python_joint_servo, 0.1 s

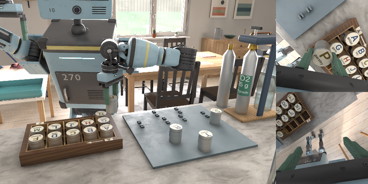R joints 155 42 -81 104 -47 115 -105, 345 -198 390, 0 0 -100, 0 -100 0, 110. L joints 121 50 -81 130 103 -98 -36, 362 192 145, 0 0 -100, 88 -47 0, 46. Torso joints 435. Base. Camera 1223 327 505, -94 -3 -35, -3 100 1
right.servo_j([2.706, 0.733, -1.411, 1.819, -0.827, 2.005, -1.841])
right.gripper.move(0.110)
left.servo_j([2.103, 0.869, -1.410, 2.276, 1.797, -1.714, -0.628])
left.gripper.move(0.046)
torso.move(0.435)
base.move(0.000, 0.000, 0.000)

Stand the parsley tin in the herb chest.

right.servo_j([2.706, 0.734, -1.411, 1.819, -0.827, 2.005, -1.841])
left.servo_j([2.099, 0.696, -1.418, 2.209, 1.781, -1.702, -0.498])
left.gripper.move(0.038)
